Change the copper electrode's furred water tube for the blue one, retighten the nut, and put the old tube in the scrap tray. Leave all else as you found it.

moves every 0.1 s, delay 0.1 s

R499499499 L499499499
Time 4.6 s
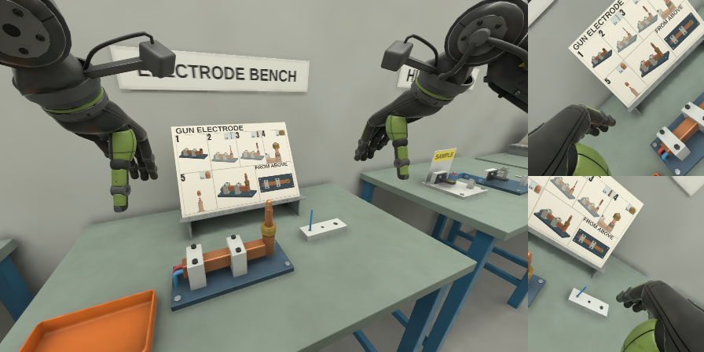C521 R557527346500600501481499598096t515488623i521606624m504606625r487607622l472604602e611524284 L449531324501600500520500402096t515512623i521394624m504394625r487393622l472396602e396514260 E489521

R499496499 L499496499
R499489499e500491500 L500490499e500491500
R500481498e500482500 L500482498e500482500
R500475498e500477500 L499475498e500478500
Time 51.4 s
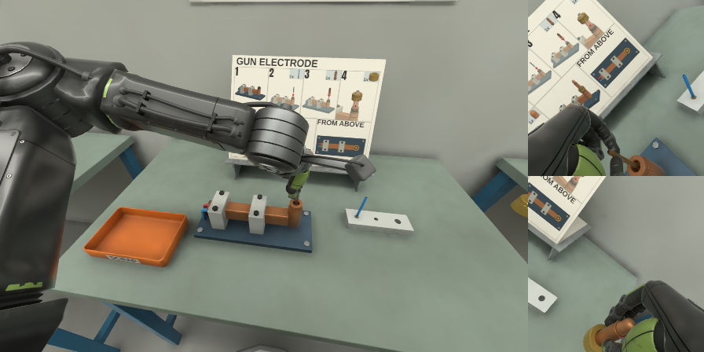C541 R617554308500600500513500599011t515533624i524560626m506559625r490543556l478541551e635547223 L518575328502600506463507407000t518463606i519447608m507456566r490459558l479461553e432519312 E509541

L498478499
L495472499m500499498r500499498l500499499
L490471499500500499500
L475481498498499495500
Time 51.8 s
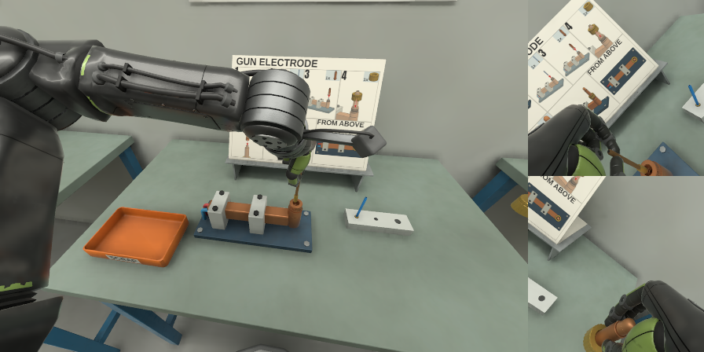C541 R617554308500600500513500599011t515533624i524560626m506559625r490543556l478541551e635547223 L516564328503600506463507407000t518463606i519447608m507455563r490458556l478459552e429516310 E509541

L461493497497498490500r499498499l500499499e449511488
L449500497496498487500e435521481
L444502496495498487500e432529473
L443503496495498488500e433534465
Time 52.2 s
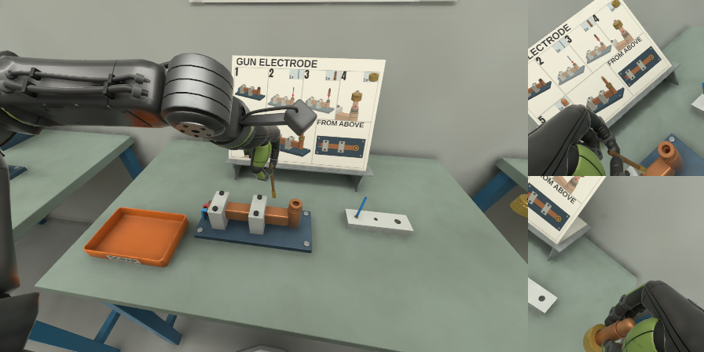C541 R617554308500600500513500599011t515533624i524560626m506559625r490543556l478541551e635547223 L495563326522598501467508406000t518463606i519447608m507455563r490457556l478458551e403524301 E509541

L444503496496498488500e437537456
L444503496496498487500e443538447
L444504496495498487500
L443504496495498488500
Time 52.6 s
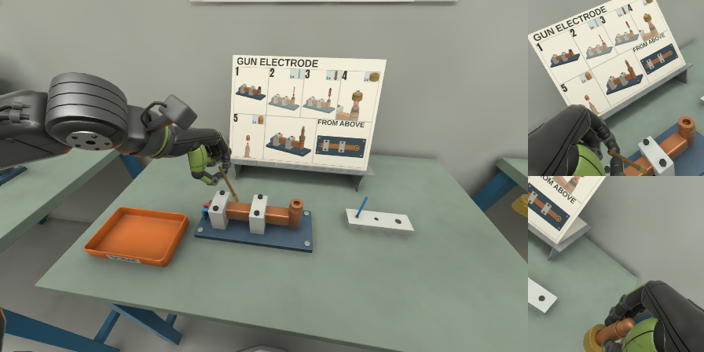C541 R618554308500600501513499599011t515533624i524560626m506559625r490543556l478541551e635547223 L474565325538592496471508405000t518463606i519447608m507455563r490457556l478458551e378541279 E509541

L443504496495498488500
R499498500 L443505497495497486500
L445508497495497486500
L448515497496498488500e495524446
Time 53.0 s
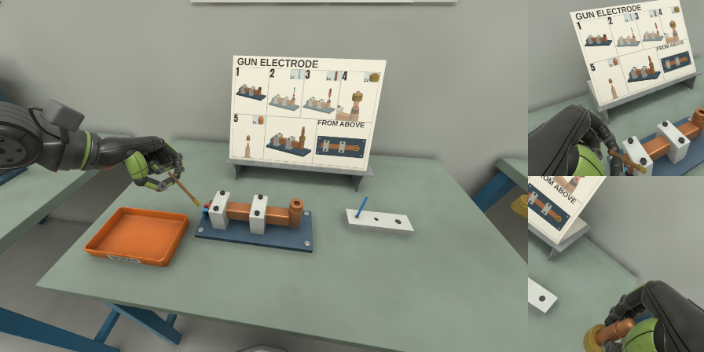C541 R618554308500600501513499599011t515533624i524560626m506559625r490543556l478541551e635547223 L451568323556582492477507403000t518463606i519448608m507455563r490457556l478458551e369554250 E509541

L451521498496499490500e499521456
L455529498497499491500
L460535498497499492500
L466535498497499494500
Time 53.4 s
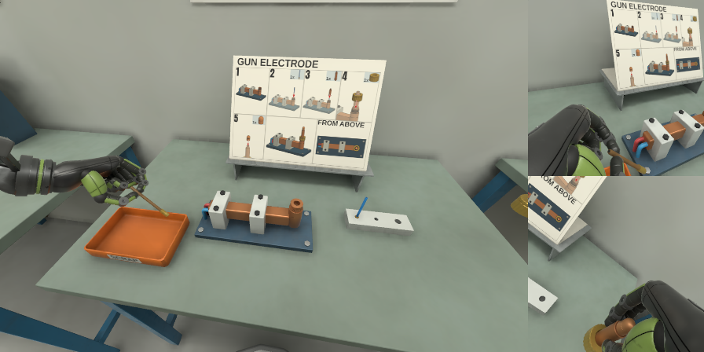C541 R617554308500600501513499599011t515533624i524560626m506559625r490543556l478541551e635547223 L432579321568573490480505402000t518463606i519448608m507455563r490457556l478458551e369562234 E509541

L472531499498499495500
L481522499499499496500
L488514500499499498500
hold
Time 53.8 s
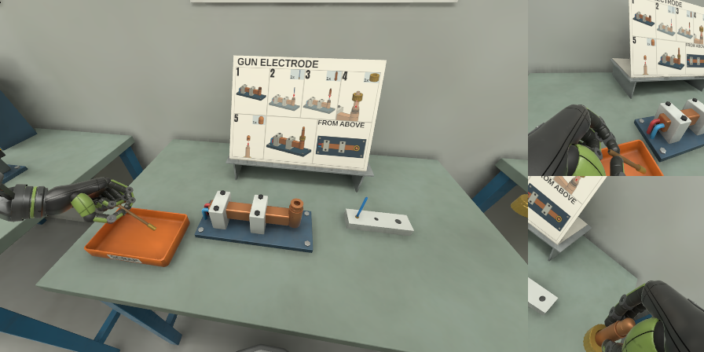C541 R618554308500600501513499599011t515533624i524560626m506559625r490543556l478541551e636547223 L423590321573568490482504402000t518463606i519448608m507455563r490457556l478458551e370564229 E509541

L499501500
Ri498489496m501496499 L500500500500500500500
hold
hold
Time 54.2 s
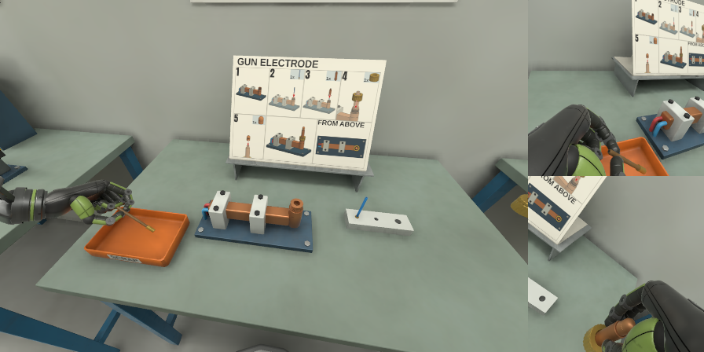C541 R617554308500600501513499599012t515533624i524560626m507559626r490543556l478541551e635547223 L423590321573568490482504402000t518463606i519448608m507455563r490457556l478458551e370564229 E509541

hold
hold
L501499501
hold
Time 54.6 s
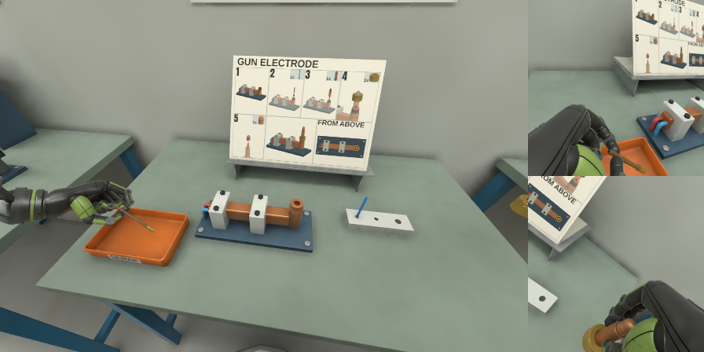C541 R618554308500600501513499599012t515533624i524560626m507559626r490543556l478541551e635547223 L423590321573568490482504402000t518463606i519448608m507455563r490457556l478458551e370564229 E509541

L501500501
hold
hold
hold
L499503501
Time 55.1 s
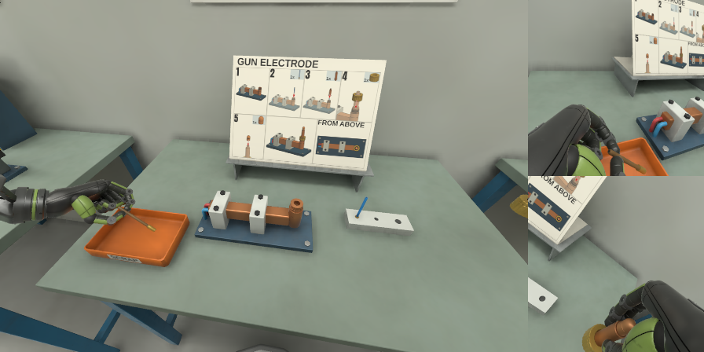C541 R617554308500600501513499599012t515533624i524560626m507559626r490543556l478541551e635547223 L423590321572568490482504402000t518463606i519448608m507455563r490457556l478458551e370564229 E509541

L497507501e500503499
L495514501e501506501
Rt503513496 L494519502
L494519502
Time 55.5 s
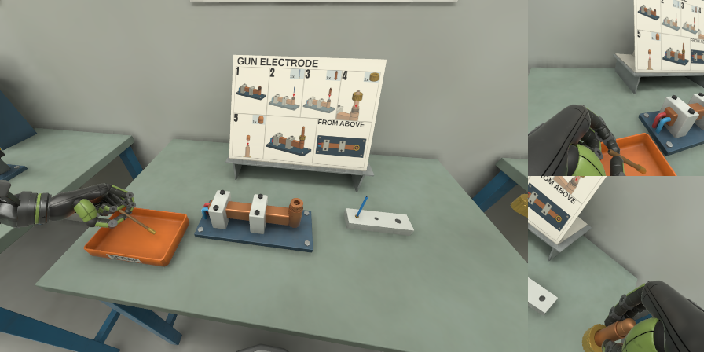C541 R617554308500600501513499599012t515533624i524560626m507559626r490543556l478541551e635547224 L421596322573568490482505402000t518463606i519448608m507455563r490457556l478458551e370565229 E509541

L495516501
L495512501
L495510502
L496508502
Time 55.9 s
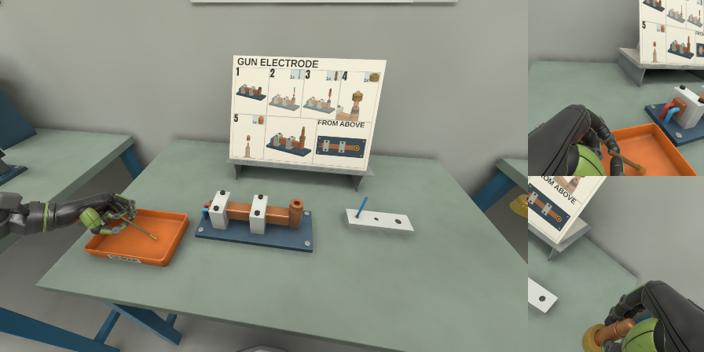C541 R617554308500600501513499599012t516533624i524560626m507559626r490543556l478541551e635547223 L419602322573568489482504402000t518463606i519448608m507455563r490457556l478458551e370566230 E509541

L496506501t500496498i501504497
Lt500499499i500502499
Lt500501500i500499500
Lt500503500i499497500
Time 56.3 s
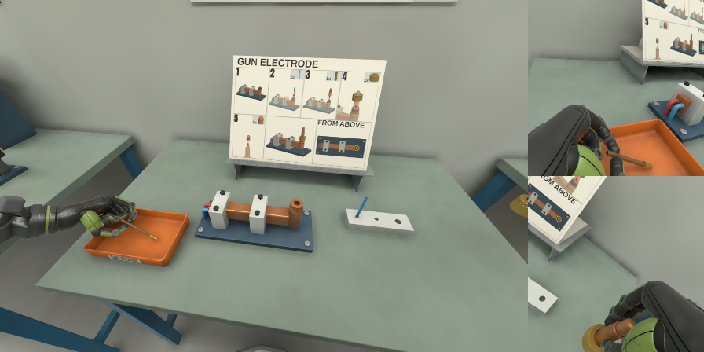C541 R618554308500600501513499599012t516533624i524560626m507559626r490543556l478541551e636547223 L418604322573568490482504402000t517465606i519447608m507455563r490457556l478458551e370566230 E509541

Lt500505502i499495500
Rt501513496m499496498 Lt500509500i499488500m500501505r500502504l501502504
Lt500504500i499491500m500501506l500501503
Lt500500499m500500506r500502507l501502506
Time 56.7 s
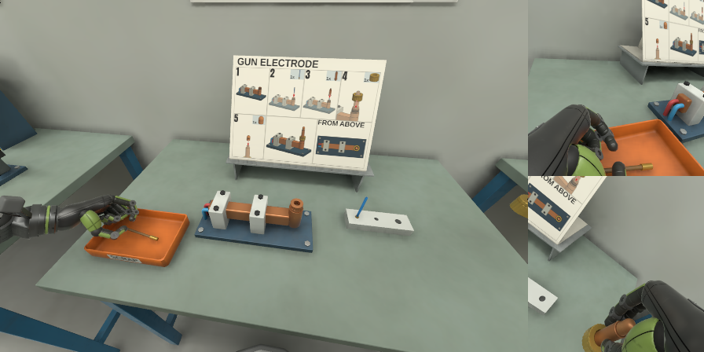C541 R618554308500600501513499599012t516533624i524560626m506559625r490543556l478541551e636547223 L418603322573568490482504402011t517472607i518436608m507456567r490458559l478460554e370566230 E509541

Lm499500506r500500504l500500503
Lm499501505r500500504l500500503
Ll500500502
Li500501500m500500502r500500502l501501503
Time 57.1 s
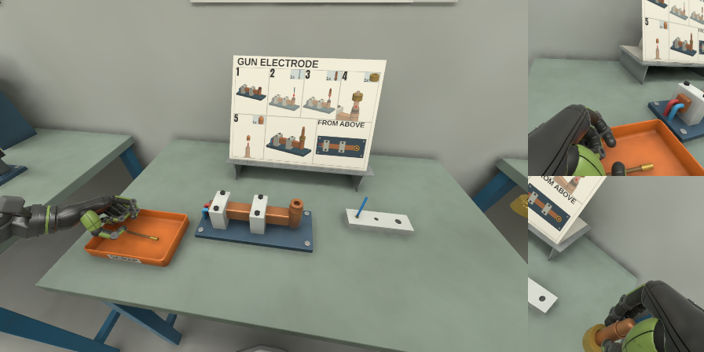C541 R618554308500600501513499599011t515533624i524560626m506559625r490543556l478541551e636547223 L418603322573568490482504402009t517470606i518435608m506457574r490459565l478461559e370566230 E509541

Ll501500501
Lr500501501l501500501
L502495501r500501501
L504488501500501501500
L508478501501501501500
L512468501501501502500
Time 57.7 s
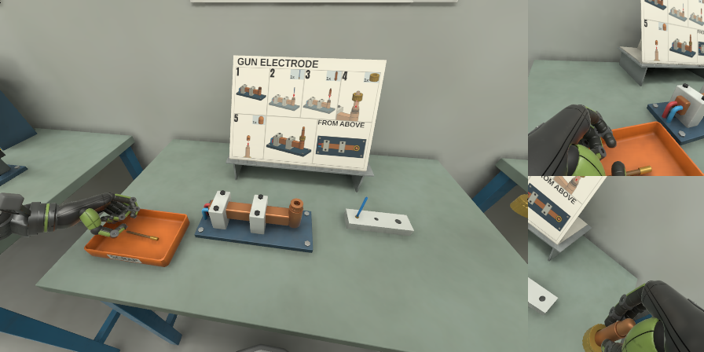C541 R618554308500600501513499599011t515533624i524560626m506559625r490543556l478541551e636547223 L419600322572569489481504402009t517470606i518436608m506457574r490460566l479461560e370565230 E509541

L515459501502502503500
Rt500512496 L519453501502503503500
L525454502501502503500
L532460503501502503500e497493520
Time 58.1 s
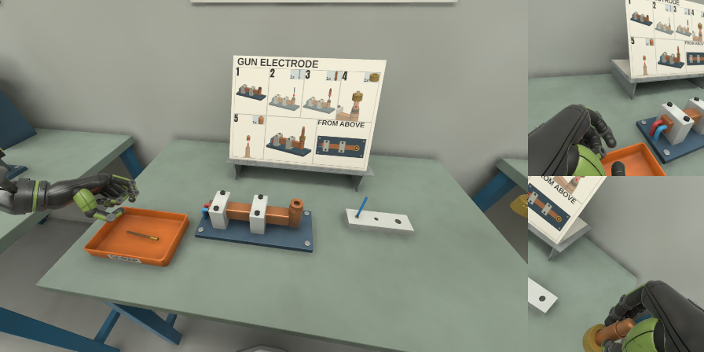C541 R618554308500600501513499599012t515533624i524560626m506559625r490543556l478541551e636547224 L426582323568572489478506403009t517470606i518436608m506457574r490460566l479461560e369561234 E509541

L540471504503504506500e498492529
L545481504505506508500
L550490504506507509500
L552496504505506509500
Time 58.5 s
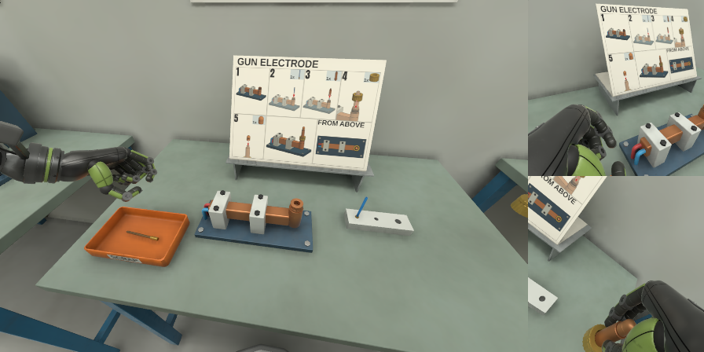C541 R617554308500600501513499599012t514532624i524560625m506559625r490543556l478541551e635547223 L444571325560579489471508405009t517470606i518436608m506457574r490460566l479461560e369556249 E509541

L553498504505505508500
L553499504505505508500
L552499503505505508500
L553499503505505508500
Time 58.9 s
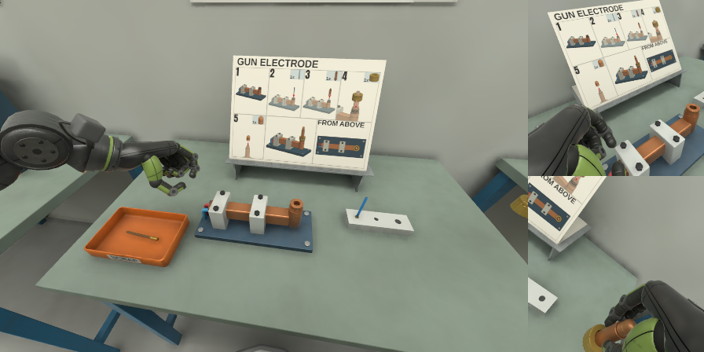C541 R617554308500600501513499599012t514532624i524560625m506559625r490543556l478541551e635547223 L467571327548587490461510408009t517470606i518436608m506457574r490460566l479461560e374547271 E509541

L553499503505505508500e531473554
L552499503505505508500e537471551
L552498503505505508500e543473548
L552498503505506508500e550476545
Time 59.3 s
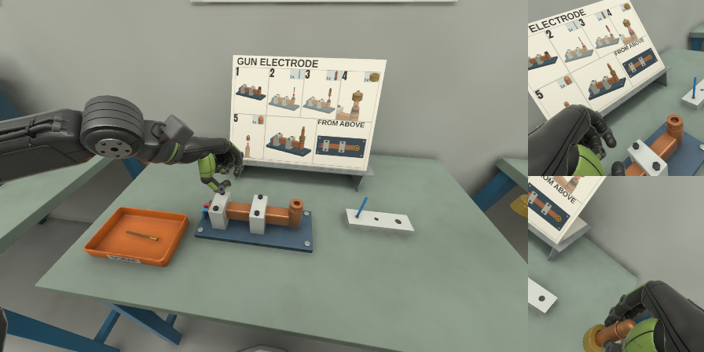C541 R617554308500600500513499599012t514532624i524560625m506559625r490543556l478541551e635547223 L489571329535593493453511413009t517470606i518436608m506457574r490460566l479461560e389536293 E509541

Rt502513496i498490496 L552498503505506508500e553478540
L552498503505505507500e556478533
L552499503505505507500e559479527
L551499502505505508500
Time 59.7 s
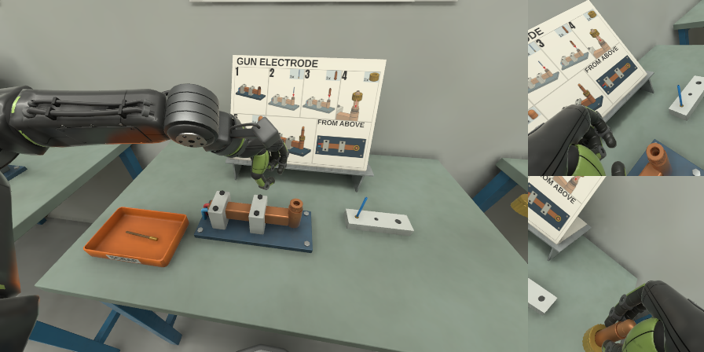C541 R617554308500600500513500599012t514532624i524560625m506559625r490543556l478541551e635547223 L512571331523597496444510418009t517470606i518436608m506457574r490460566l479461560e414526309 E509541

L551498502505505508500
L551499502505505508500
L550502502505506508500e561492507
L547506502505506507500e558494502
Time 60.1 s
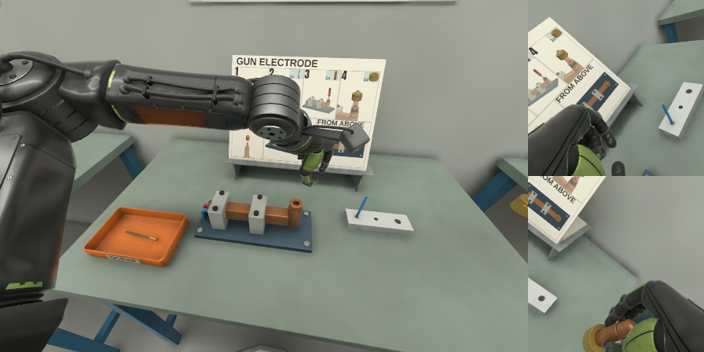C541 R617554308500600500513500599012t514532624i524560625m506558625r490543556l478541551e635547223 L535571333510599501437507423009t517470606i518436608m506457574r490460566l479461560e440521315 E509541

L545512502503503504500
L543518502
L537522503
L529521502501500499500
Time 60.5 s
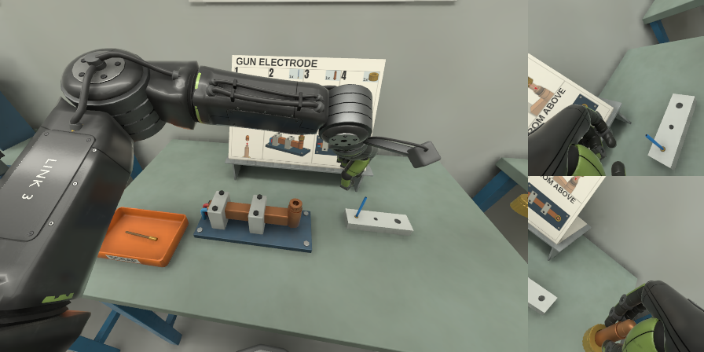C541 R617554308500600500513500599012t514532624i524560625m506558625r490543556l478541551e634547223 L556579335504600504433506426009t517470606i518436608m506457574r490460566l479461560e460525315 E509541

L519515501e522519502
L511508500e513518503
L504503500
hold
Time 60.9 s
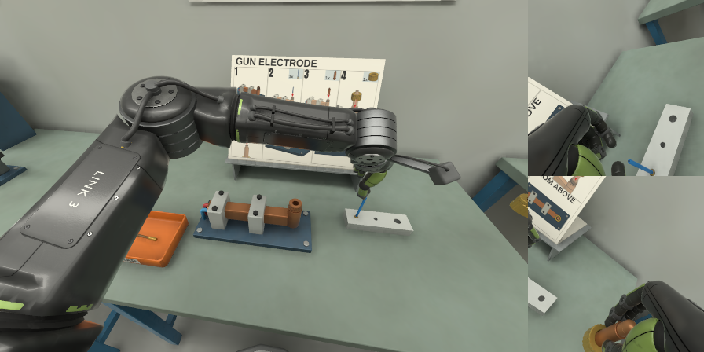C541 R617554308500600500513500599012t514532624i524560625m506558625r490543556l478541551e634547223 L562584335504600505433506426009t517470606i518436608m506457574r490460566l479461560e466531316 E509541

hold
hold
hold
hold
L497498498
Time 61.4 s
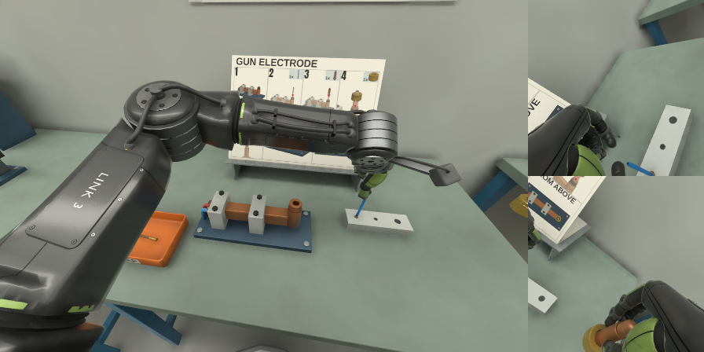C541 R617554308500600500513500599012t514532624i524560625m506558625r490543556l478541551e635547223 L562584335505600505433507426009t517470606i518436608m506457574r490460566l479461560e466531316 E509541

hold
Rt503513496
hold
hold
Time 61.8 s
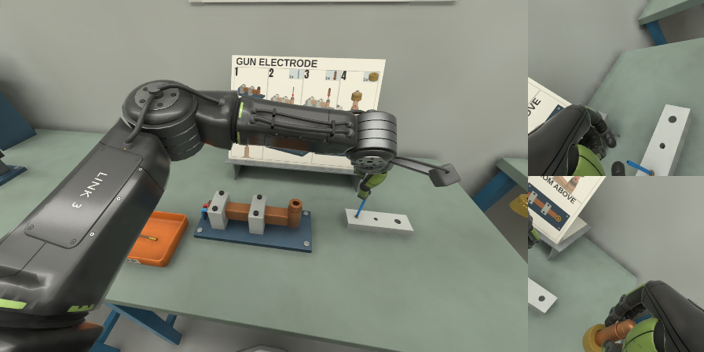C541 R617554308500600500513500599012t515532624i524560625m506558625r490543556l478541551e635547223 L562584335505600505433507426009t517470606i518436608m506457574r490460566l479461560e466531316 E509541

hold
L499502499
L499506499e502512503
L499511500e502520505
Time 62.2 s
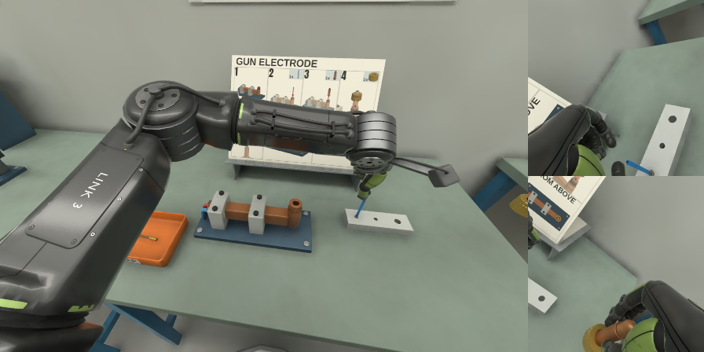C541 R617554308500600500513499599012t515532624i524560625m506558625r490543556l478541551e635547223 L562585335505600505433507426009t517470606i518436608m506457574r490460566l479461560e466533317 E509541

L499515500e502523505
L499517500e502523504
L499516499e501520503
L498512499e502516502
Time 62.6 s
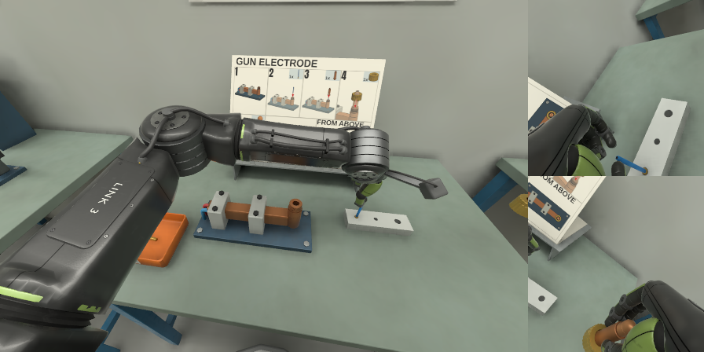C541 R617555308500600500513500599012t515532624i524560625m506558625r490543556l478541551e635547223 L562592335504600505433507426009t517470606i518436608m506457574r490460566l479461560e466542318 E509541

L499508499e502511501
Le502506500
hold
Lt500495500i500505500
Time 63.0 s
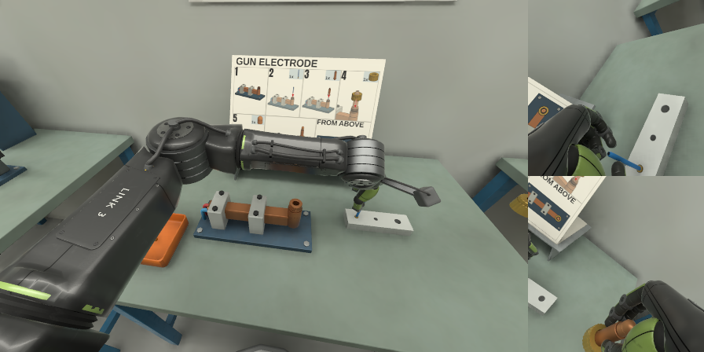C541 R617554308500600500513500599012t515532624i524560625m506558625r490543556l478541551e635547223 L562595335504600505433507426009t517470606i518436608m506457574r490460566l479461560e466545319 E509541

hold
Li500505500
Li500505500
Lt500499500i501505500
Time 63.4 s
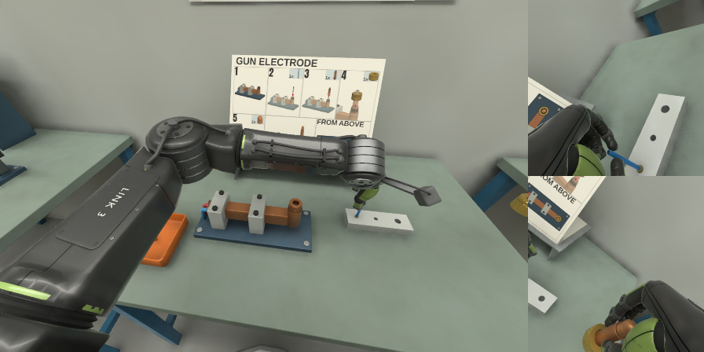C541 R617554308500600500513499599012t515532624i524560625m506558625r490543556l478541551e635547223 L562595335504600505433507426001t517465606i518442608m506457574r490460566l479461560e466545319 E509541

Lt500499500i501505500
Lt500498500i501505499
Lt500497500i500505499
Lt500500499i500502499
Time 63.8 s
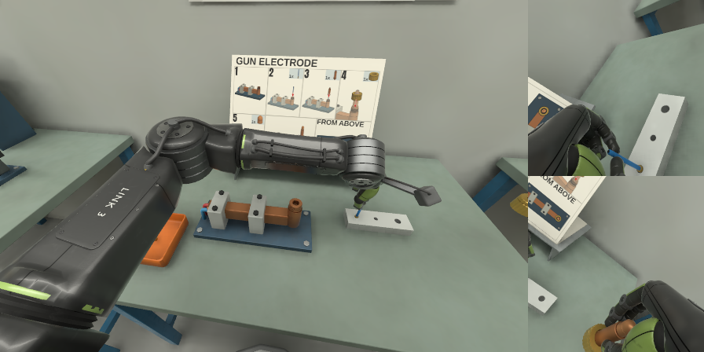C541 R617554308500600500513500599012t515532624i524560625m506558625r490543556l478541551e635547223 L562595335504600505433507426000t517464607i519446608m506457574r490460566l479461560e466545319 E509541

Rt501513496 Lt501497498i501503498m500500498r500500498l500500498
Lt501495496i501505496m500500497r500500497
Lm500500497l501500497
Lt501494497i501506497m500500497r500500497
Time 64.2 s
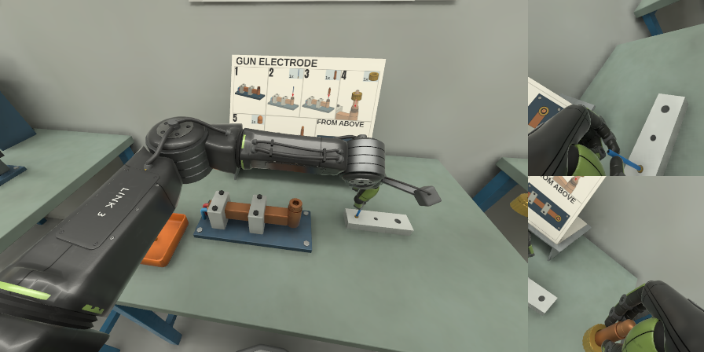C541 R617554308500600500513500599012t515532624i524560625m506558625r490543556l478541551e635547223 L562595335504600505433507426000t517464605i519447607m506456571r490460563l479461557e466545319 E509541

Lt501494498m500500497r500500497l501499497
Lm500500497
Lm500500497r500499497l500500498
Lm500500497l500500498
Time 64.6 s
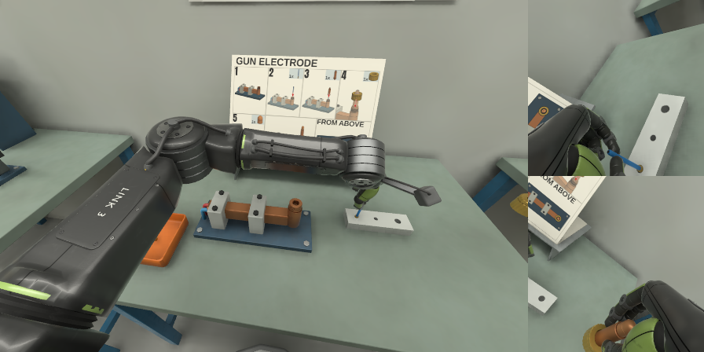C541 R617554308500600500513500599012t515532624i524560625m506558625r490543556l478541551e635547223 L562595335504600505433507426000t517463606i519447608m506456568r490460560l479460554e466545319 E509541

hold
L498494499m500500497r500499498l500499498
L498489499
L499484499
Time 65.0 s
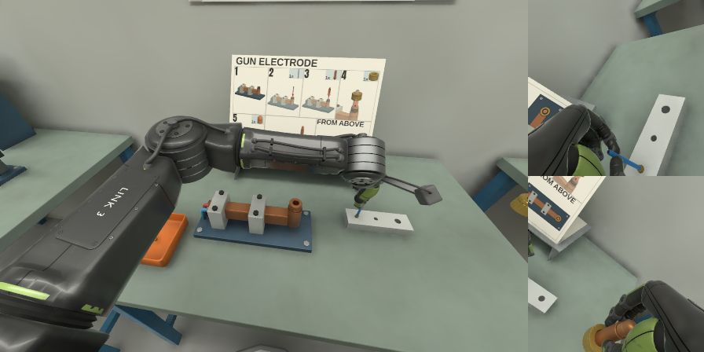C541 R617554308500600500513500599012t515532624i524560625m506558625r490543556l478541551e635547223 L562592335505600505433507426000t517463606i519447608m506456564r490458557l478459552e466544319 E509541

L499481499m500499499r500499498l500499499
L499474499
L498468499
L497460499
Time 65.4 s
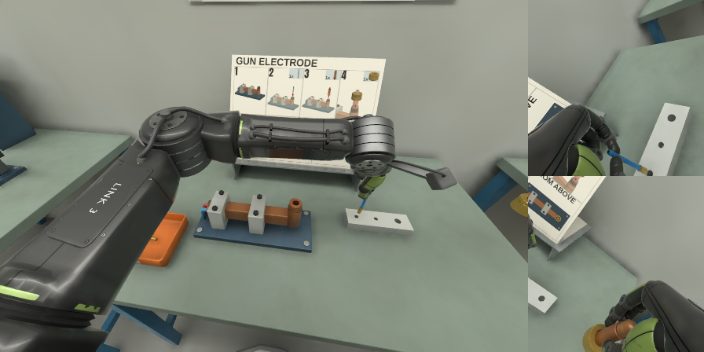C541 R617554308500600500513500599012t515532624i524560625m506558625r490543556l478541551e635547223 L562582335505600505433507426000t517463606i519447608m506455563r490458556l478458551e466539318 E509541

L493455498e498471494
L481458496500497500500e488467494
L468466495500494500500
L457479493500490500500
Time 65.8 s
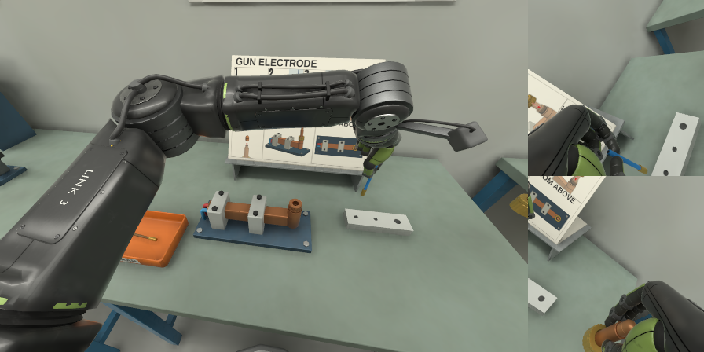C541 R617555308500600500513500599012t515532624i524560625m506558625r490543556l478541551e634547223 L555565334504600505436507423000t517463606i519447608m506455563r490458556l478458551e460527316 E509541

L452490493500488500500
L449496492500488500500
L449499492499488501500e464493498
L453500492499488501500e467493496
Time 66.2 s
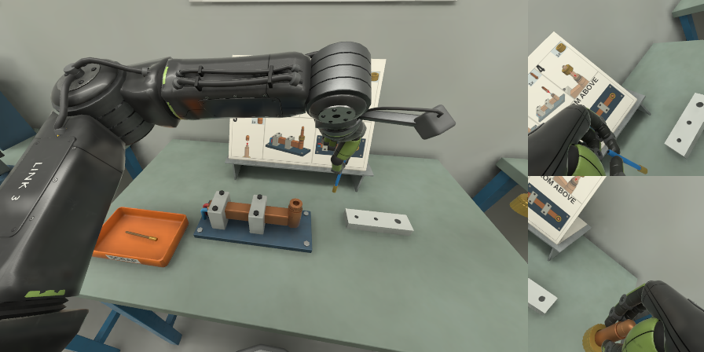C541 R617554308500600500513500599012t515532624i524560625m506558625r490543556l478541551e635547223 L534563331504600506451507413000t517463606i519447608m506455563r490458556l478458551e444524316 E509541

L458500492500489501500e471495496
L467502494500492501500e478498497
L477503496500495500500
L486506498
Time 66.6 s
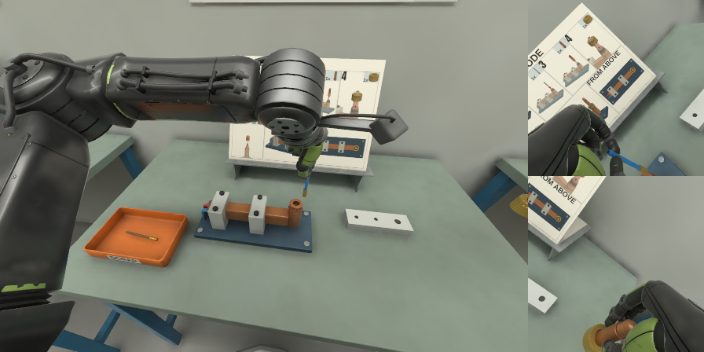C541 R617555308500600500513500599012t515532624i524560625m506558625r490543556l478541551e635547223 L520564328503600507462507408000t517463606i519447608m506455563r490458556l478458551e433523315 E509541

L492507499
L496505499499500501500
hold
hold
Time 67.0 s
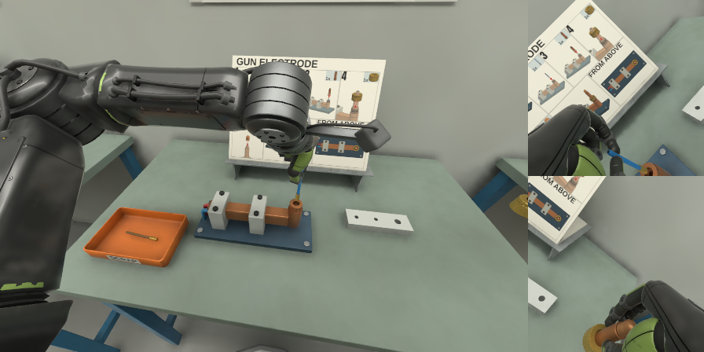C541 R617555308500600500513500599012t515532624i524560625m506558625r490543556l478541551e635547223 L518566328502600506463506407000t517463606i519447608m506455563r490458556l478458551e432524315 E509541

hold
L499500499501500500500
L498502499
L498503498502500499500
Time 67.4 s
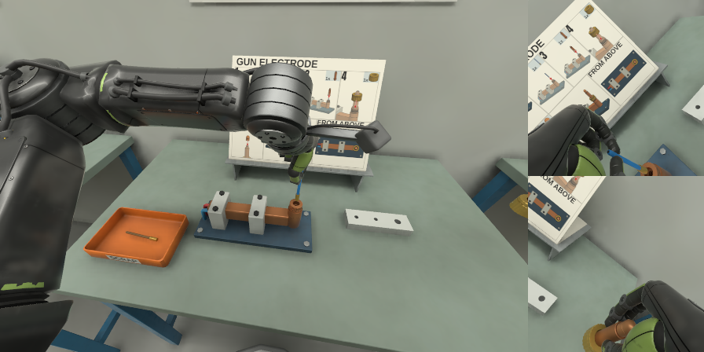C541 R617555308500600500513500599012t515532624i524560625m506558625r490543556l478541551e635547223 L518567328502600506463507407000t517463606i519447608m506455563r490458556l478458551e432525315 E509541

L498504498
L499504499501500499500
L499504499
L499504499501500500500
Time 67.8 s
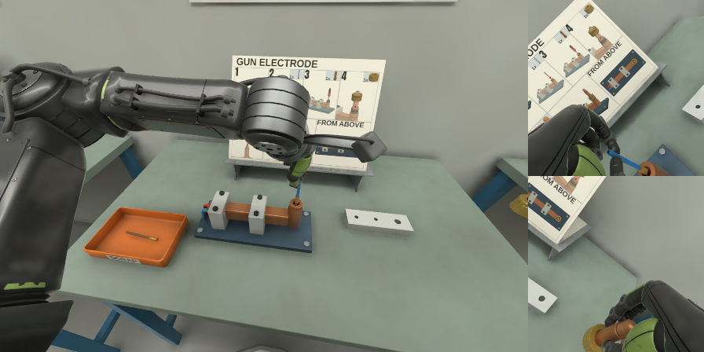C541 R617555308500600500513500599012t515532624i524560625m506558625r490543556l478541551e635547223 L518569328503600508463509408000t517463606i519447608m506455563r490458556l478458551e431526315 E509541

L498504499
L498504499
L498504499
L499504499
